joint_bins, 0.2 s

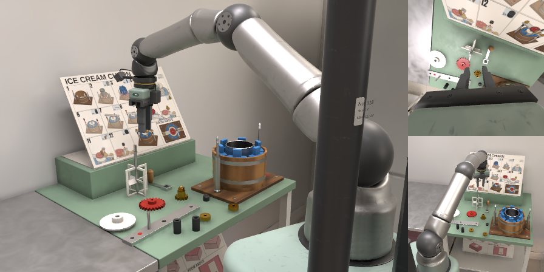R joints -3 53 19 55 -14 72 -27, 710 140 214, 2 4 -100, 71 -71 -2, 29. Torso joints 574. Base. Camera -409 505 512, 86 -43 -27, -45 -89 -1

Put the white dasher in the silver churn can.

117 141 125 108 125 137 135 66 128 128 128 128
